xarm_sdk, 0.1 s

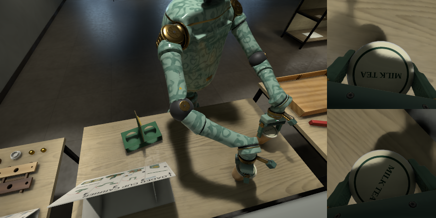R 591 -261 89, 31 14 -94, 46 -89 1, 91. L 572 8 88, 28 -18 -94, -54 -84 0, 90. Base. Camera 506 -702 826, -48 43 -77, 68 74 -1
right.set_servo_cartesian([590.5, -261.1, 89.0, 179.1, -19.7, 27.6])
right.set_gripper_position(701)
left.set_servo_cartesian([571.8, 8.3, 88.5, -179.9, -19.7, -32.8])
left.set_gripper_position(698)
base.move(0.0, 0.0, 0.0)

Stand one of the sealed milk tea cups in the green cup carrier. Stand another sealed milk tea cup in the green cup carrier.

right.set_servo_cartesian([591.1, -261.3, 111.3, 179.2, -19.7, 27.6])
right.set_gripper_position(624)
left.set_servo_cartesian([571.2, 8.9, 110.8, -179.9, -19.6, -33.3])
left.set_gripper_position(621)
